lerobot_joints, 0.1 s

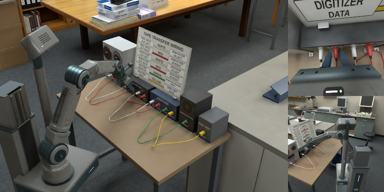R joints -71 26 17 88 -28 40 38, 170 633 57, 22 47 -85, 90 -43 0, 28. Torso joints 293. Base. Camera 976 -922 1086, -36 77 -53, 91 41 -1
{"j1.pos": -71.1, "j2.pos": 25.9, "j3.pos": 17.3, "j4.pos": 88.2, "j5.pos": -28.3, "j6.pos": 40.2, "j7.pos": 37.8, "grip.pos": 25, "t1.pos": 293.5, "forward.pos": 0.0, "left.pos": 0.0, "turn_left.pos": 0.0}

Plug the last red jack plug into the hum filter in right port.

{"j1.pos": -71.3, "j2.pos": 25.3, "j3.pos": 17.0, "j4.pos": 89.0, "j5.pos": -28.7, "j6.pos": 39.3, "j7.pos": 38.4, "grip.pos": 25, "t1.pos": 293.5, "forward.pos": 0.0, "left.pos": 0.0, "turn_left.pos": 0.0}
